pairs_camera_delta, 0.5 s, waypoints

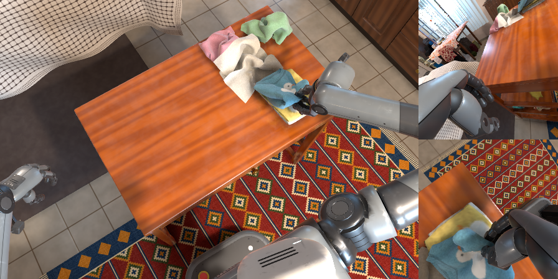R 281 -137 1077, -52 -25 82, 49 70 53, 0, tips 18 43 121, 25 59 125, 6 58 123, -13 49 119. L -447 135 936, 0 35 94, -37 87 -32, 29, tips 16 -24 123, 26 -69 124, 6 -70 125, -15 -70 121. Base. Camera 1834, -1 -36 -93

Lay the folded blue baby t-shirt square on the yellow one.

R: position x=+18 y=+14 z=+18 rotation rx=+0.1 ry=+1.2 rz=+3.3 thumb thumb_x=+2 thumb_y=+24 thumb_z=-12 index index_x=-2 index_y=-19 index_z=-8 middle middle_x=+0 middle_y=-8 middle_z=-4 ring ring_x=+0 ring_y=+0 ring_z=+0 | L: position x=+0 y=+0 z=+0 rotation rx=+0.0 ry=+0.1 rz=+0.2 grip=+1 thumb thumb_x=+0 thumb_y=-1 thumb_z=+0 index index_x=+0 index_y=+1 index_z=+0 middle middle_x=+0 middle_y=+0 middle_z=+0 ring ring_x=+0 ring_y=+1 ring_z=+0
